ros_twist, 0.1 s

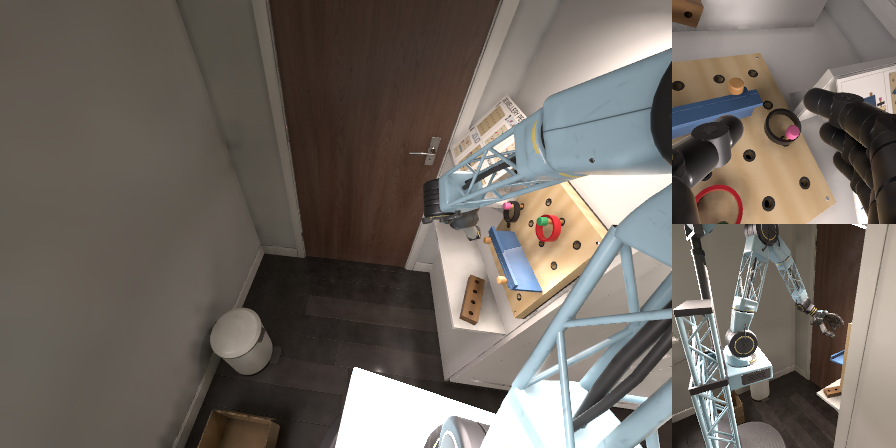R 672 -8 389, 62 -47 -62, 78 42 46, 68, tips 0 -48 176, 30 25 178, 0 42 178, -30 60 178. Base. Camera 16 227 939, 66 20 -73, 29 -96 0

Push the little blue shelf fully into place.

twist: {linear: {x: -0.113, y: 0.113, z: 0.050}, angular: {x: 0.00, y: 0.00, z: 0.00}}
gripper: {position: 0.067}
thumb: {thumb_x: 0.000, thumb_y: 0.000, thumb_z: 0.000}
index: {index_x: 0.000, index_y: 0.000, index_z: 0.000}
middle: {middle_x: 0.000, middle_y: 0.000, middle_z: 0.000}
ring: {ring_x: 0.000, ring_y: 0.000, ring_z: 0.000}
cmd_vel: {linear: {x: 0.000, y: 0.000}, angular: {z: 0.00}}
